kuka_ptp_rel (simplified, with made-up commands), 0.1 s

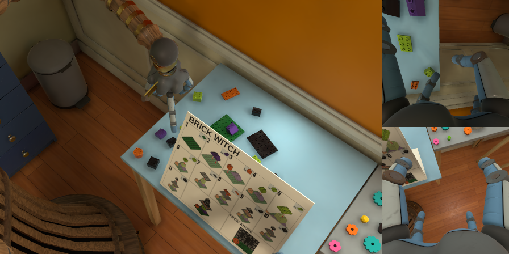R joints 26 16 0 122 19 -112 101, 645 -417 236, 49 9 -87, -36 -89 -29, 195, tips 0 -110 179, 109 0 179, 0 109 179, -109 0 179. L joints 63 74 -116 117 55 -85 55, 548 335 83, 4 21 -98, -99 12 -2, 52, tips 0 36 179, 146 0 158, 0 -36 179, -146 0 158. Torso joints 424. Base. Camera 460 -469 1198, 10 50 -86, 97 -22 -2

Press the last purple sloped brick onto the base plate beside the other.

R: PTP_REL {A1 -0.01, A2 0.03, A3 -0.01, A4 -0.08, A5 -0.01, A6 0.04, A7 0.00}
L: PTP_REL {A1 0.90, A2 -0.12, A3 -1.00, A4 0.77, A5 -1.05, A6 0.53, A7 -0.47}
L: GRIP(52.4)
